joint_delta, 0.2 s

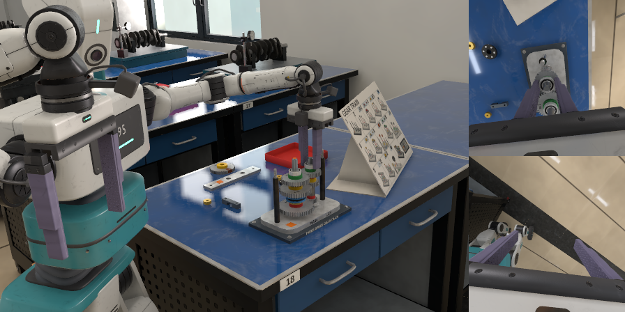R joints -3 121 33 101 -52 108 -152, 332 -384 398, 0 0 -100, 0 -100 0, 128. L joints 72 75 -62 88 -96 101 73, 439 503 160, 0 1 -100, 88 -47 0, 34. Torso joints 359. Base. Camera 769 -944 731, -34 88 -34, 94 34 -6

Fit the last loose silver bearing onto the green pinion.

L500500500500501499501521 B500500500
